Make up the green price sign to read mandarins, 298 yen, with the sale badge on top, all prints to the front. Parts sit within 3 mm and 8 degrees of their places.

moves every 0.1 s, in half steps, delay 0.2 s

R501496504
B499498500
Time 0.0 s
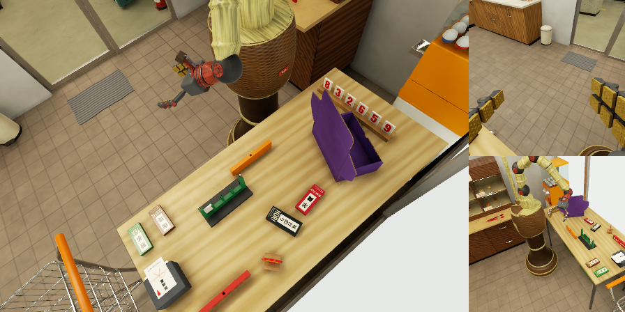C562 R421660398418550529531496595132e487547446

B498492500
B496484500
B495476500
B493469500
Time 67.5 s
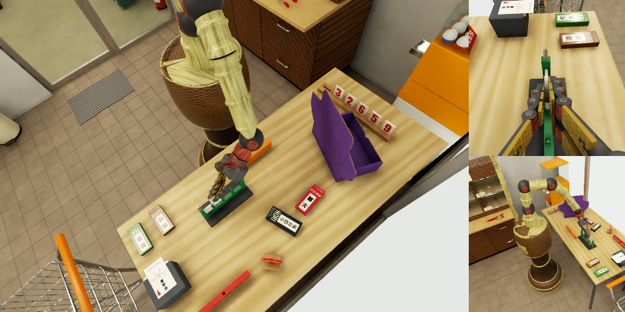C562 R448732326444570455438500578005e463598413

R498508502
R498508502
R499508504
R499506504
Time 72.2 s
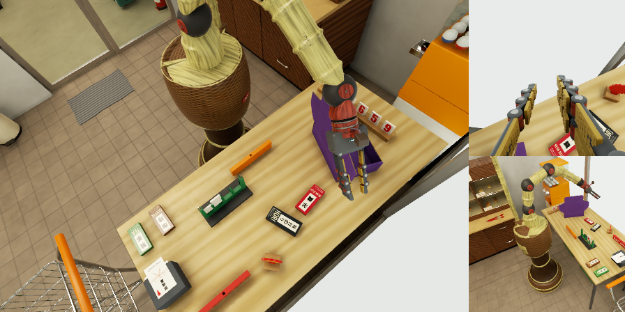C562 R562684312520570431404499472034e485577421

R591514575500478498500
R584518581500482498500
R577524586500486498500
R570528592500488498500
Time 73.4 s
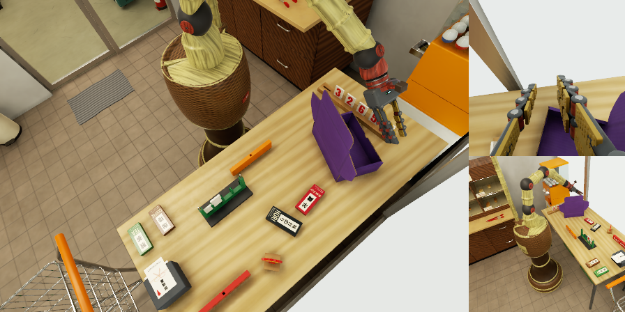C562 R606701364538568438415499447034e503589440

R537542599
R534546593502494500500
R532552585502492500500
R530556575500490500500
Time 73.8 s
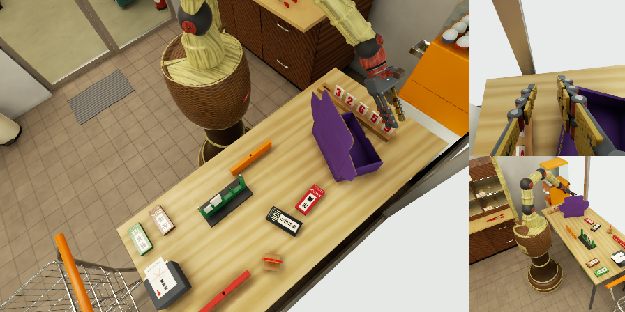C562 R614710384540568438416499445034e508595448

R526562564500492498500
R522564548500494498500
R515562532502494500500
R509548514
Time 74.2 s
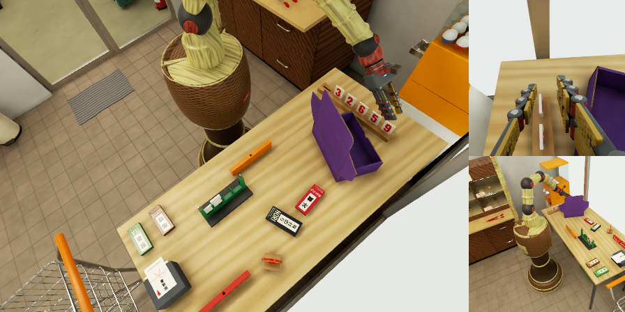C562 R621722399543568440419499441034e514603454

R503530504
R498512500
hold
hold
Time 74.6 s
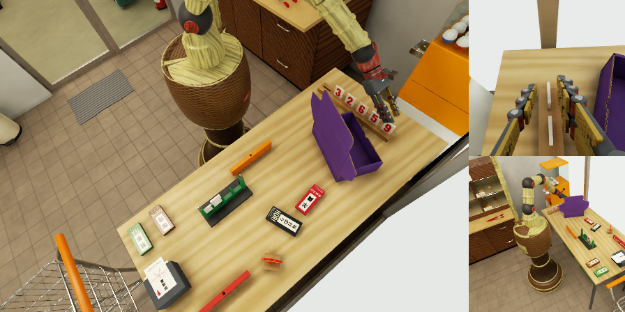C562 R623732402544568442421499439034e518611455

hold
hold
hold
R497496496
R495496495
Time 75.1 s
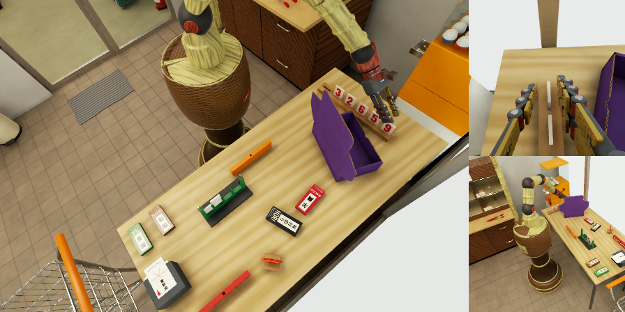C562 R623732402544568442421499439034e518612455

R495496495
hold
hold
hold
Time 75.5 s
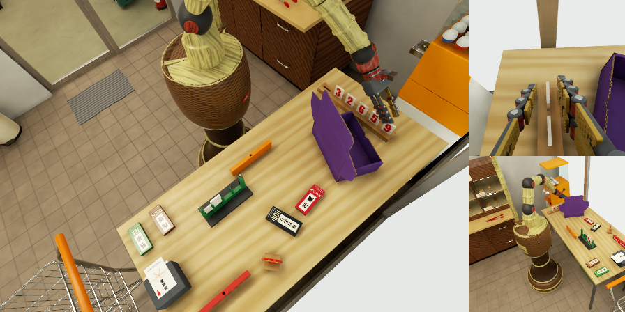C562 R623732401544568442421499439034e517612455

R499510496
R501526494500500498500
R502538489
R502536491
R500528492
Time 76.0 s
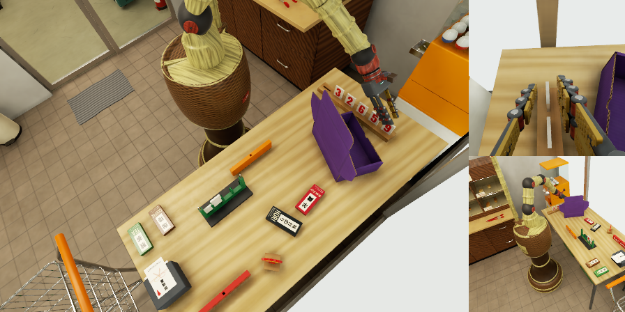C562 R623735401544568442421499439034e518614455

R499520496
R497510496
hold
Re486526501
